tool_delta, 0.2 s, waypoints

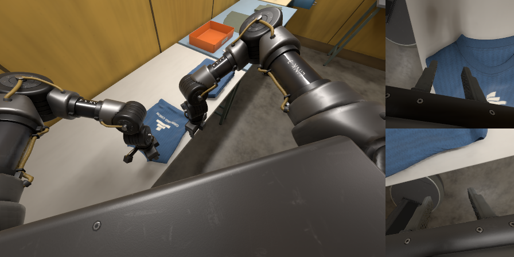R 20 589 325, 4 100 6, 59 -7 81, 64. L -192 610 209, 0 100 2, -60 -2 80, 45. Base. Head -15 60. Camera 1491, 0 87 50, 100 0 0

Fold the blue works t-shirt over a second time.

R500500500500500500500 L507490508501500483500 B500500500
